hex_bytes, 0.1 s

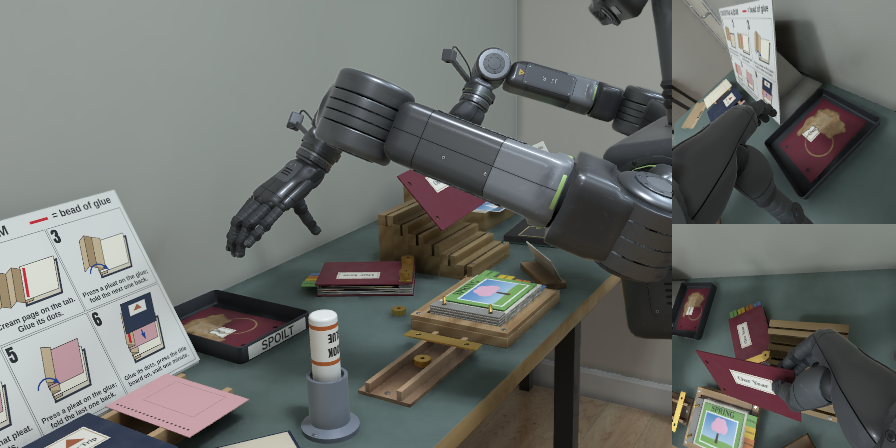R 195 299 1471, -10 59 -80, -69 54 49, 0, tips 17 40 123, 21 53 125, 4 50 125, -12 50 120, -28 49 109. L -118 353 1198, -11 99 10, 82 3 58, 96, tips 15 30 112, 21 -122 113, 4 -123 115, -12 -124 111, -29 -120 90. Base. Camera 495, -2 26 96, 100 6 0

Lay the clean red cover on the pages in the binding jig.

80A7C78B58E08008E3FFF8008008008008008008008008008008008008008008007A08D47CA7EF7EF8CE000800800800800800800800800800800800800800800800800800800
